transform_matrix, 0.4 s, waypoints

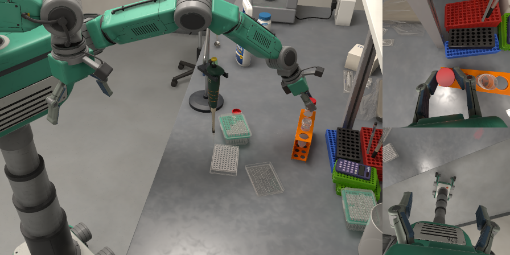R 400 29 1340, 0 0 -100, 0 -100 0, 116. L 564 776 1035, 42 40 -82, 67 -74 -2, 30. Base. Camera 1058 -327 1877, -53 56 -64, 72 69 0
right matrix: 1.000 0.000 -0.001 0.400 0.000 -1.000 -0.002 0.029 -0.001 0.002 -1.000 1.340; gripper: 0.116
left matrix: 0.616 0.669 0.416 0.564 0.537 -0.743 0.400 0.776 0.577 -0.023 -0.816 1.035; gripper: 0.030
base: 0.000 0.000 0.000

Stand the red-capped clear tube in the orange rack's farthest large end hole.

right matrix: 1.000 -0.001 -0.002 0.400 -0.001 -1.000 -0.001 0.028 -0.002 0.001 -1.000 1.340
left matrix: 0.615 0.669 0.418 0.563 0.537 -0.743 0.400 0.777 0.578 -0.022 -0.816 1.013; gripper: 0.000
